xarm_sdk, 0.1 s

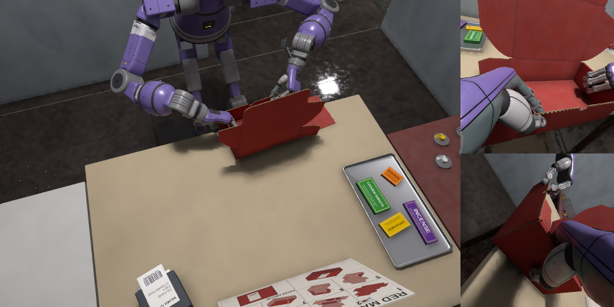R 555 -63 832, 44 16 -88, -9 99 13, 5, tips 16 41 122, 20 60 125, 4 61 125, -12 63 121. L 460 142 869, 2 -71 -71, -100 -7 5, 0, tips 15 -37 124, 20 -49 124, 2 -50 125, -13 -51 121. Base. Camera 1242 -225 1889, -50 12 -86, 27 96 -2
right.set_servo_cartesian([555.2, -63.0, 832.1, 171.4, 26.8, -178.9])
right.set_gripper_position(42)
right.move_thumb(15.7, 40.5, 121.7)
right.move_index(20.2, 59.6, 124.5)
right.move_middle(3.8, 60.8, 124.8)
right.move_ring(-12.5, 63.1, 121.2)
left.set_servo_cartesian([460.1, 141.9, 868.9, 175.8, -44.9, -82.8])
left.set_gripper_position(0)
left.move_thumb(14.8, -37.4, 124.2)
left.move_index(20.1, -49.1, 123.9)
left.move_middle(2.3, -50.2, 125.2)
left.move_ring(-12.7, -50.6, 120.9)
base.move(0.0, 0.0, 0.0)

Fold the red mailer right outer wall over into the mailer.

right.set_servo_cartesian([556.5, -65.2, 815.2, 172.0, 27.8, -179.2])
right.set_gripper_position(0)
right.move_thumb(18.7, 46.5, 119.7)
right.move_index(20.2, 55.6, 123.5)
right.move_middle(4.8, 55.8, 122.8)
right.move_ring(-12.2, 60.6, 120.4)
left.set_servo_cartesian([460.6, 142.2, 867.9, 175.5, -44.7, -82.5])
left.move_thumb(17.1, -65.2, 112.1)
left.move_index(19.5, -32.9, 115.5)
left.move_middle(4.8, -40.6, 119.1)
left.move_ring(-11.8, -46.0, 118.5)
base.move(0.1, 0.0, 0.0)
